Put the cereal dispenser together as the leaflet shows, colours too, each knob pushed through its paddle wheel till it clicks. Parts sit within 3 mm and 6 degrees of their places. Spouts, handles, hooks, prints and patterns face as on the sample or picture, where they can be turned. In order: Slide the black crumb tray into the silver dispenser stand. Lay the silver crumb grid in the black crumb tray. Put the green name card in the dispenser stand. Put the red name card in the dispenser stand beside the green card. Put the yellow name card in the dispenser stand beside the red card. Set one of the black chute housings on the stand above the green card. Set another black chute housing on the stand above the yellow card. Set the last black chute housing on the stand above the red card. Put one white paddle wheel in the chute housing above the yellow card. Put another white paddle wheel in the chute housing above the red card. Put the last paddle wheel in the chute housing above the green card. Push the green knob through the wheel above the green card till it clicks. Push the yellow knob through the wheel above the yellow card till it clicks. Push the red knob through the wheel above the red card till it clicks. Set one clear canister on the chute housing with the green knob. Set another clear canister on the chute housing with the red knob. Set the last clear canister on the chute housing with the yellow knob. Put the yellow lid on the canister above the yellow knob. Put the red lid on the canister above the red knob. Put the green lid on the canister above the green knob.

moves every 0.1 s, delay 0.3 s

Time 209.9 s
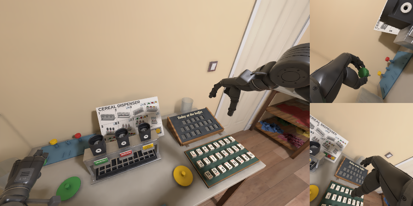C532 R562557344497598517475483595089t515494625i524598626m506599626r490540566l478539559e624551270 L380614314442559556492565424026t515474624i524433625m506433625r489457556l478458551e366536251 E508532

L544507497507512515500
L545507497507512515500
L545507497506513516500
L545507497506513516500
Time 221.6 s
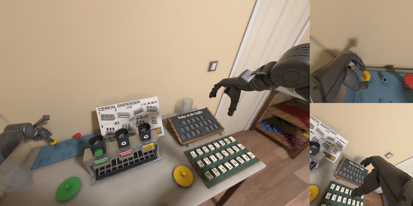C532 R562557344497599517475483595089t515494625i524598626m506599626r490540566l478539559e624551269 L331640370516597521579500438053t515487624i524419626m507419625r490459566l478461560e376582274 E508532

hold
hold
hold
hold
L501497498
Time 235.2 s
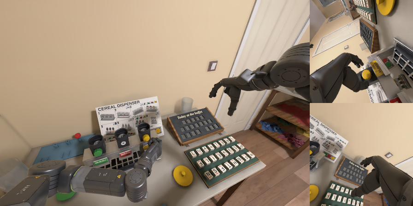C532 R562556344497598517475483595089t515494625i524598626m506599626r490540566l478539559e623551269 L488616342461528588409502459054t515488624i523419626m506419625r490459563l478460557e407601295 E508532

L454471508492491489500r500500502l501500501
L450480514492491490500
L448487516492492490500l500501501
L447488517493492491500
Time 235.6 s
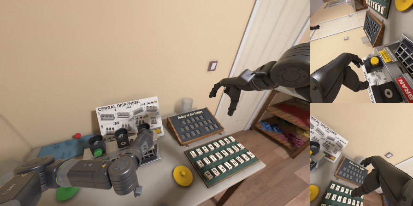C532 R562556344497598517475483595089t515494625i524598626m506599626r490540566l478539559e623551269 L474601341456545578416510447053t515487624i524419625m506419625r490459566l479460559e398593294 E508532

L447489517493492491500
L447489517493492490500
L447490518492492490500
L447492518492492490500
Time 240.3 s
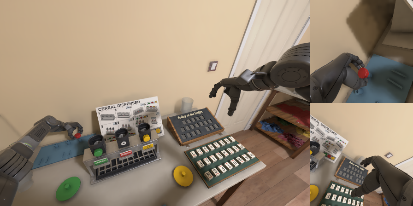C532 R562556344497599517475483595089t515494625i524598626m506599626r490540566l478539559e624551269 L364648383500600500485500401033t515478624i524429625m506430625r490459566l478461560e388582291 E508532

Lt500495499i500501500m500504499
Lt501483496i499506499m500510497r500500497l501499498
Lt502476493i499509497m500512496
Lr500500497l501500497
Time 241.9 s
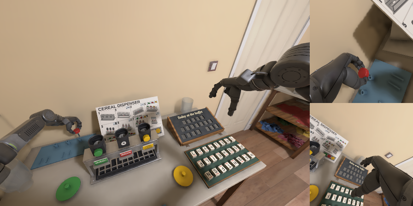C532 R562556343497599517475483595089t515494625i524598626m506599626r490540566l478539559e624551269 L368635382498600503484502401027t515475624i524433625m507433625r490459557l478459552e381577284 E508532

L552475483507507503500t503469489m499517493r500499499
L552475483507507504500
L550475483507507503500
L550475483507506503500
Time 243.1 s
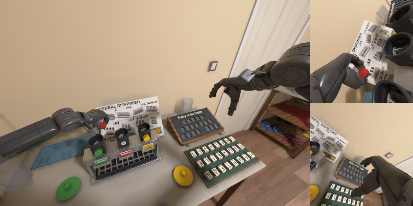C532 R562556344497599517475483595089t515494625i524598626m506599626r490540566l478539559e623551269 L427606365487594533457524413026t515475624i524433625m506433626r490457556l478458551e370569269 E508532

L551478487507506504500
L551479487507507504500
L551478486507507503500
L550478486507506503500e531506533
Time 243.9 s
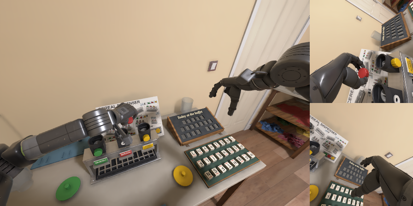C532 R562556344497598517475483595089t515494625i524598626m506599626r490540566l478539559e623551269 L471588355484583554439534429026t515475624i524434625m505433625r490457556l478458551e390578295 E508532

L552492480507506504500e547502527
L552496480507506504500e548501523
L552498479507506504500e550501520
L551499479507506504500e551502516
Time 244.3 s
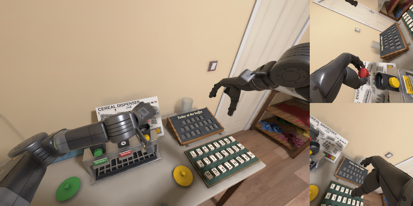C532 R562557344497599517475483595089t515494625i524598626m506599626r490540566l478539559e623551269 L492583349485577562431537438026t515475624i524434625m505433625r490457556l478458551e408580307 E508532

L549499480507506503500e549500512
L544499482506506503500
L536499484505505502500
L524498489503503501500
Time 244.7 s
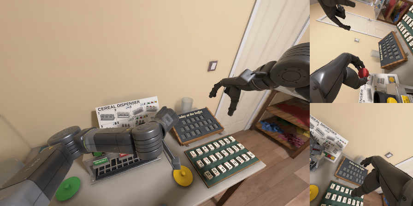C532 R562556344497599517475483595089t515494625i524598626m506599626r490540566l478539559e623551269 L511582343486570570425538446026t515475624i524434625m505433625r490457556l478458551e423580313 E508532

L513498493502502501500
hold
hold
hold
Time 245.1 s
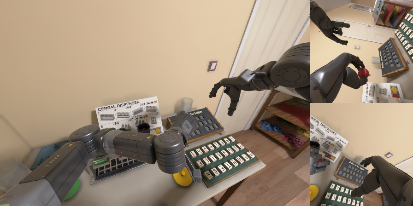C532 R562557344497598517475483595089t515494625i524598626m506599626r490540566l478539559e622551269 L525582338488565575420538453026t515475624i524434625m505433625r490457556l478458551e439580316 E508532

hold
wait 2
L498500499
L498500500
hold
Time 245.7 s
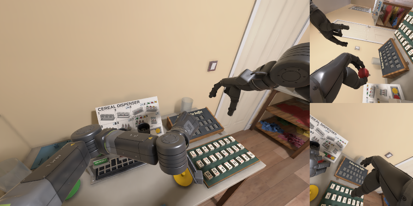C532 R562556344497598517475483595089t515494625i524598626m506599626r490540566l478539559e623551269 L525582337488565575420538454026t515475624i524434625m505433625r490457556l478458551e440580316 E508532

hold
L498499499
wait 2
B501499505
B501498515
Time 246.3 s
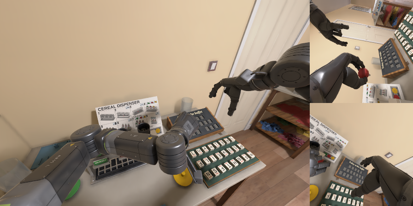C532 R562557344497598517475483595089t515494625i524598626m506599626r490540566l478539559e623551269 L525582338488565575420538454026t515475624i524434625m505433625r490457556l478458551e439580316 E508532

B502496528
B503494539
B504493549
B505492557
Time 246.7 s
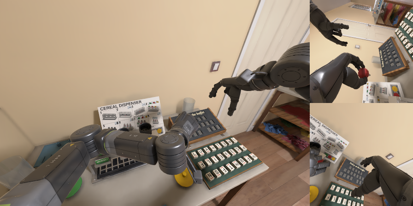C532 R562556344497598517475483595089t515494625i524598626m506599626r490540566l478539559e623551269 L525582338488565575420538454026t515475624i524434625m505433625r490457556l478458551e440580316 E508532

B505491565
Lt500477493m501511496 B506490572
B506490576
B507489578
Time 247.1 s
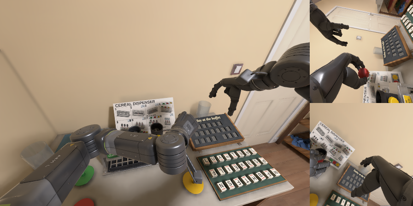C532 R562557344497598517475483595089t515494625i524598626m506599626r490540566l478539559e623551269 L525582338488565575420538454026t515475624i524434625m505433625r490457556l478458551e439580316 E508532

B507489579
B507489578
B506490573
Lt503478494m499512496 B505490569
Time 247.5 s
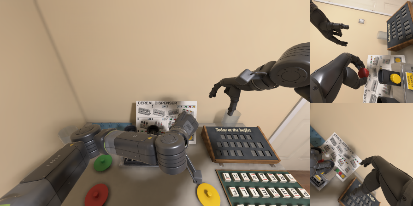C532 R562556344497599517475483595089t515494625i524598626m506599626r490540566l478539559e623551265 L525582338488565575420538454027t514475624i524434625m507433626r490457556l478458551e441580317 E508532

B505492562
B504493553
B503494543
B503495534
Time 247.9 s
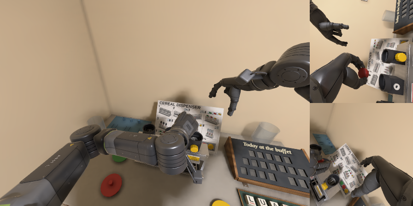C532 R562557343497599517475483595089t515494625i524598626m506599626r490540566l478539559e623551266 L525582338488565575420538454027t514475624i524434625m507433626r490457556l478458551e441580317 E508532

B502497522
B501498510
hold
hold
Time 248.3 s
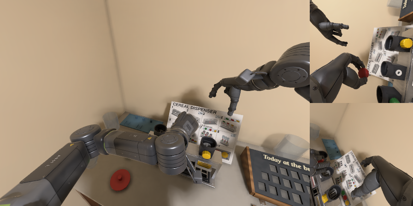C532 R562556343497599517475483595089t515494625i524598626m506599626r490540566l478539559e623551269 L525582338488565575420538454027t515475624i524434625m506433626r490457556l478458551e439580316 E508532

hold
hold
hold
L498503497503502501500
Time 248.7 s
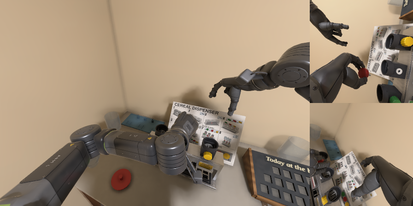C532 R562556344497598517475483595089t515494625i524598626m506599626r490540566l478539559e623551269 L525582338488565575420538454027t515475624i524434625m506433626r490457556l478458551e439580316 E508532

L496509493506505503500
L494515488509508505500t503477493
L492519486511510506500
L492522485513512507500
L492523485513512507500
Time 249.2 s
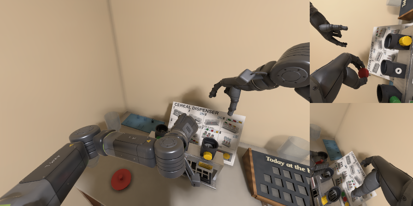C532 R562557344497599517475483595089t515494625i524598626m506599626r490540566l478539559e623551269 L524585336490561579417538460027t515475624i524434625m506433626r490457556l478458551e436581315 E508532

L492523485513512507500
L492523485513512507500e479503494
L492523485513512507500
L492522485513512507500
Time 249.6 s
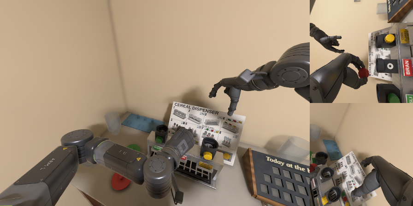C532 R562556344497598517475483595089t515494625i524598626m506599626r490540566l478539559e623551269 L522592332497547588409536478027t515475624i524433625m506433626r490457556l478458551e429584313 E508532

L492522486513512507500
L493523486513512507500
L495523488513512507500e486501493
L498524490513512508500e490499496
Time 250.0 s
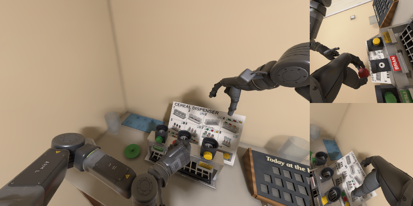C532 R562556344497599517475483595089t515494625i524598626m506599626r490540566l478539559e623551269 L520602325510529595404527502027t515475624i524433625m506433626r490457556l478458551e418586309 E508532

L502523493513512507500e494499498
L505523496513511507500
L509521503512510507500
L511519508510509506500
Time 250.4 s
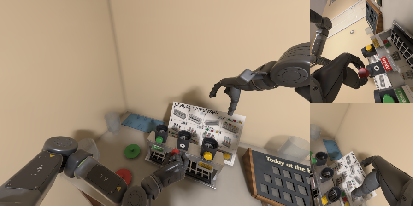C532 R562556344497598517475483595089t515494625i524598626m506599626r490540566l478539559e623551269 L520611321524512596404514522027t516475624i524433625m506433626r490457556l478458551e414587307 E508532

L509512511506506504500
L505504510502503501500
L502499507
hold
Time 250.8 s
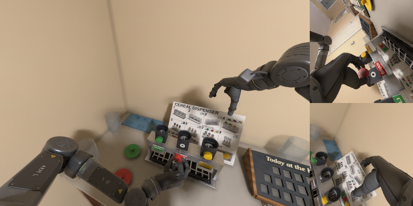C532 R562556344497598517475483595089t515494625i524598626m506599626r490540566l478539559e623551269 L524619323536500593407501536027t516475624i524433625m506433626r490457556l478458551e415587308 E508532

hold
hold
hold
hold
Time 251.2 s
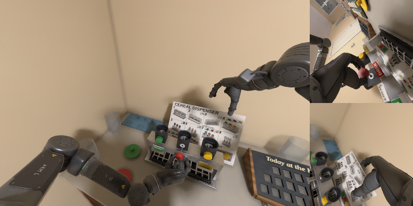C532 R562556344497598517475483595089t515494625i524598626m506599626r490540566l478539559e623551269 L525620325538500593407500538027t516475624i524433625m506433626r490457556l478458551e415586308 E508532

hold
L500499500501499500500
L501499501501497500500
L501499502
L501499503
L501499504
L502498505e504496503
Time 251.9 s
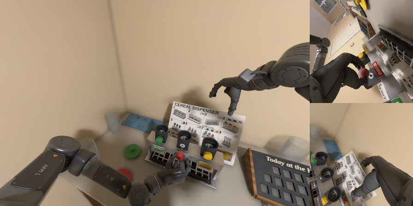C532 R562556344497599517475483595089t515494625i524598626m506599626r490540566l478539559e623551269 L525620326536499593407500536027t516475624i524433625m506433626r490457556l478458551e416587308 E508532

L502498505e504496503
L502499506e503497502
L502499507e502498501
L502498506e502498501
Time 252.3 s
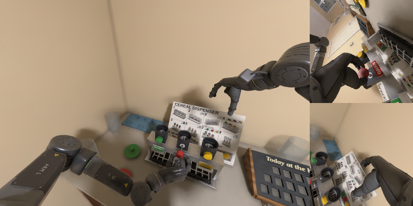C532 R562556344497598517475483595089t515494625i524598626m506599626r490540566l478539559e623551269 L526620328535499594406500535027t516475624i524433625m506433626r490457556l478458551e418586309 E508532

L501498503e501499501
Le501500501
hold
hold
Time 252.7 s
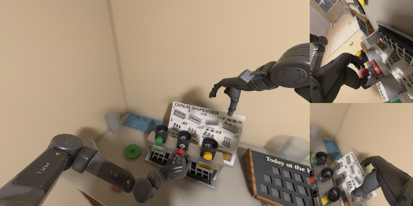C532 R562557344497599517475483595089t515494625i524598626m506599626r490540566l478539559e623551269 L527620331535499594406500535027t516475624i524433625m506433626r490457556l478458551e418586309 E508532

hold
L500499503
L502499507
L504499511
L505499512
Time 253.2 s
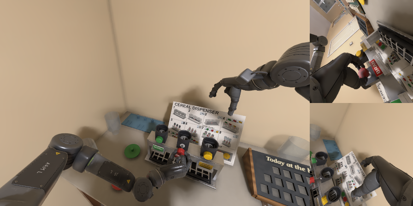C532 R562556344497598517475483595089t515494625i524598626m506599626r490540566l478539559e623551269 L527620331535499594406500535027t516475624i524433625m506433626r490457556l478458551e418585310 E508532

L504499512
L504498510
L503497509497500501500
L503495508495500502500e504487506
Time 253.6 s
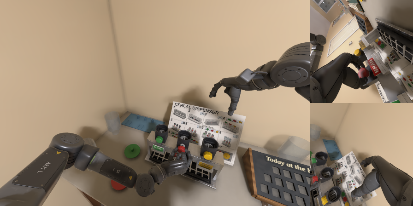C532 R562556344497598517475483595089t515494625i524598626m506599626r490540566l478539559e623551269 L529620335535499594406500535027t516475624i524433625m506433626r490457556l478458551e419585310 E508532

L502496508496500502500t502476492m500512495
L503499510t503473491i498511497m499514495
L504499513t503470489i498513496m499515494
L504499515t503468488
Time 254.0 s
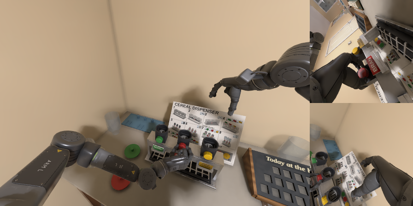C532 R562556344497598517475483595089t515494625i524598626m506599626r490540566l478539559e623551270 L531619339536504593407500536026t515475624i524434625m506433626r490457556l478458551e421582312 E508532

L504499515500499500500t503468489m500515494
hold
hold
hold
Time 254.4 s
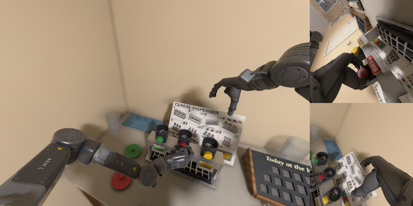C532 R562556344497598517475483595089t515494625i524598626m506599626r490540566l478539559e624551271 L532619340536505593407500536026t515475624i524434624m506434625r490457556l478458551e422581313 E508532

hold
L502500511501499500500t504464486i498515496m500517493
L500501508502499499500t505460483i497517495m500519492
L499502503503499499500t505459482i497517494m499520491
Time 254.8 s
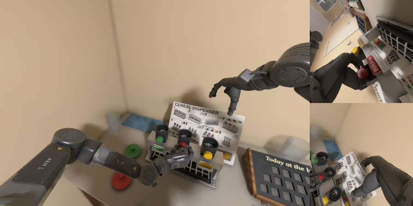C532 R562556344497598517475483595089t515494625i524598626m506599626r490540566l478539559e624551271 L532619341536505593407500536026t515476624i524435624m506434625r490457556l478458551e422581314 E508532

L497502498504499499500
L496502495503500499500
L496502493502500499500
L496500494502500499500t504466487i498515495m501518492
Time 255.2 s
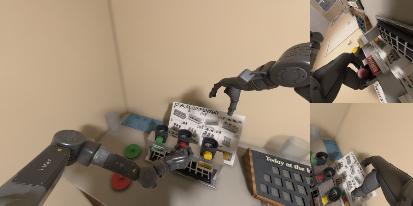C532 R562556344497598517475483595089t515494625i524598626m506599626r490540566l478539559e623551270 L531619339535501594406500535025t514475624i524434625m505434625r490457556l478458551e421583312 E508532

Lt503471490i498513496m501515494
hold
hold
hold
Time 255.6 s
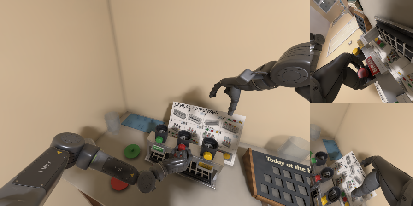C532 R562556344497598517475483595089t515494625i524598626m506599626r490540566l478539559e623551269 L530620337535499594406500535026t515475624i524434625m506433625r490457556l478458551e420585310 E508532

L498499496
L496499492e500498500
L495499488
L494498486
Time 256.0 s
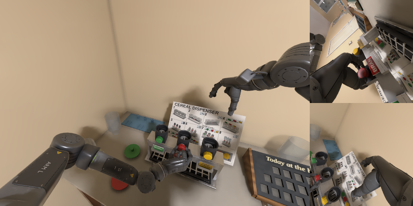C532 R562556344497598517475483595089t515494625i524598626m506599626r490540566l478539559e623551269 L529620336535499594406500535026t515475624i524434625m506433625r490457556l478458551e420585310 E508532

L493499485
L493499486
L493499486
L494499486
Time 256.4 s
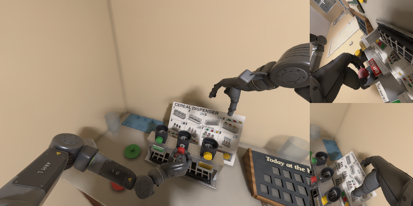C532 R562557344497598517475483595089t515494625i524598626m506599626r490540566l478539559e623551269 L528620332535499593407500535026t515475624i524434625m506433625r490457556l478458551e419585310 E508532

L494499488
L495499490
hold
L499499497
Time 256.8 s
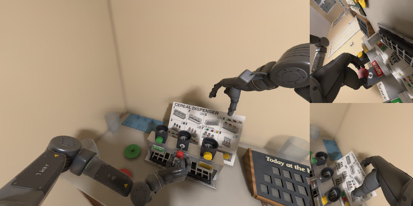C532 R562557344497599517475483595089t515494625i524598626m506599626r490540566l478539559e623551269 L525620326535499594406500535026t515475624i524434625m506433625r490457556l478458551e416587308 E508532

hold
Lt501471490
hold
hold
hold
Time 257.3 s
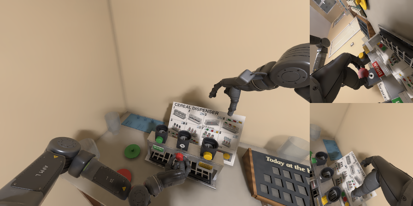C532 R562557344497599517475483595089t515494625i524598626m506599626r490540566l478539559e623551269 L525620325535499594406500535026t515475624i524434625m506433625r490457556l478458551e416588308 E508532

L499499500
L500499502e502497503
L501500503501501500500
L501500504
L501499504
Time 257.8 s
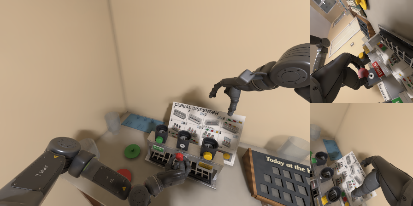C532 R562557344497598517475483595089t515494625i524598626m506599626r490540566l478539559e623551269 L525620325535499594406500535026t514475624i524434625m506433625r490457556l478458551e416587308 E508532

L501498505500500499500
L502499506
L502499507
L502499506
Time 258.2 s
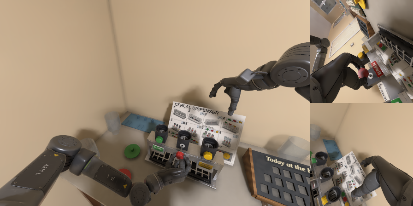C532 R562556344497598517475483595089t515494625i524598626m506599626r490540566l478539559e623551269 L526620327536498593407500536026t514475624i524434625m506433625r490457556l478458551e417586308 E508532

L502499505
L501499503
hold
hold
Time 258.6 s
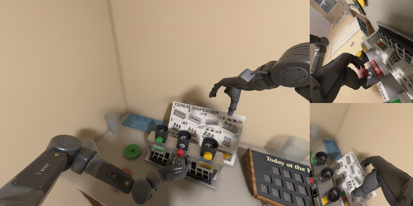C532 R562556344497598517475483595089t515494625i524598626m506599626r490540566l478539559e623551269 L527620330536498593407500536026t514475624i524434625m506433625r490457556l478458551e418586309 E508532

hold
L500499503
L502499508
L504499512
L505499512e506495504
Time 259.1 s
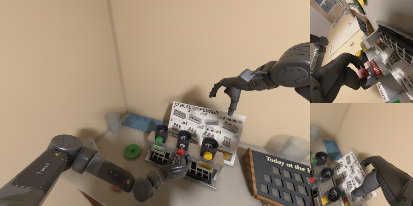C532 R562556344497599517475483595089t515494625i524598626m506599626r490540566l478539559e623551269 L527620331536498593407500536026t514475624i524434625m506433625r490457556l478458551e418586309 E508532

L505498512
L504498510499500500500
L503497508497500501500
L502495508495500502500
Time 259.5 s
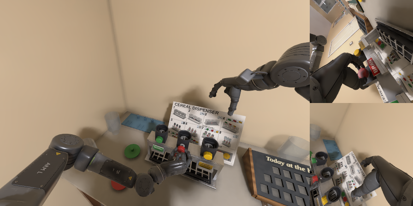C532 R562556344497598517475483595089t515494625i524598626m506599626r490540566l478539559e623551269 L529620336536498593407500536026t514475624i524434625m506433625r490457556l478458551e420585310 E508532

L502496508496500502500
L503498511t505467488i498514496m499518493
L504499513t505463485i498516494m499520491
L505499515t506459482i498518494m500521491
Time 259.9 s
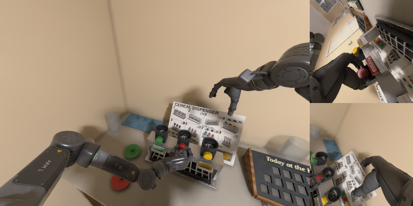C532 R562556344497598517475483595089t515494625i524598626m506599626r490540566l478539559e623551269 L531619339536501593407500536026t513475624i524434625m506433625r490457556l478458551e420583311 E508532

hold
Li497517494m500520491
hold
hold
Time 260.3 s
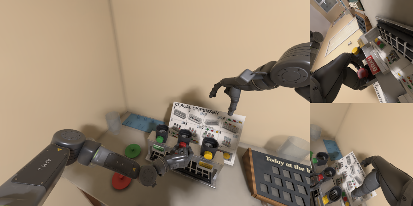C532 R562556344497598517475482595089t515494625i524598626m506599626r490540566l478539559e624551271 L532619341537504593407500537025t514475624i525435624m506434625r490457556l478458551e422582313 E508532

hold
hold
L505500517
L506500519
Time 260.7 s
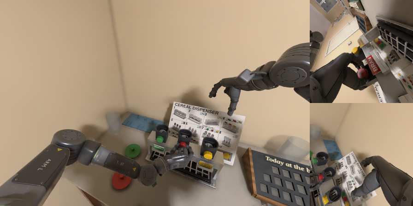C532 R562556344498598517475483595089t515494625i524598626m506599626r490540566l478539559e624551271 L532619341537504593407500537025t513475624i524436624m506434625r490457556l478458551e422582313 E508532

hold
hold
hold
L503500513
